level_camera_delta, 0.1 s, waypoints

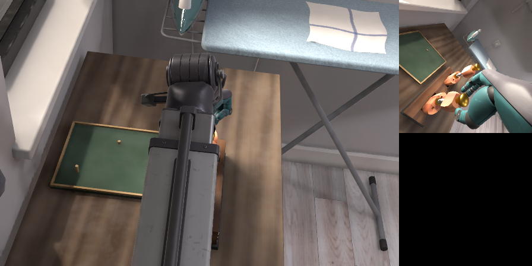R 81 780 816, 22 97 -13, 11 11 99, 37, tips 15 22 122, 24 74 123, 6 73 123, -9 31 74, -18 32 65. Base. Camera 1053, 6 69 72, 100 -9 0

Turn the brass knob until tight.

R501500500500445501500t500500500i501499500m501500500r500501502l500501502 B500500500
